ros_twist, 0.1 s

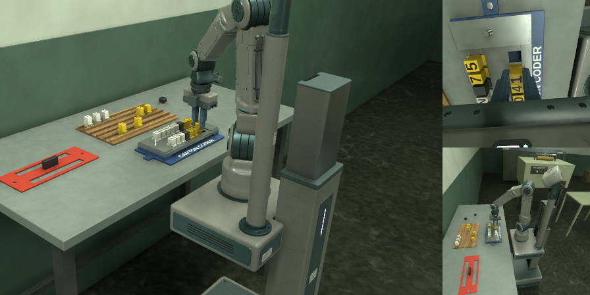R 323 -100 63, 0 0 -100, -100 -1 0, 19. Base. Camera -621 1141 723, 51 -75 -43, -81 -59 7

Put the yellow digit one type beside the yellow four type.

twist: {linear: {x: 0.001, y: 0.002, z: -0.027}, angular: {x: 0.00, y: 0.00, z: 0.00}}
gripper: {position: 0.009}
cmd_vel: {linear: {x: 0.000, y: 0.000}, angular: {z: 0.00}}
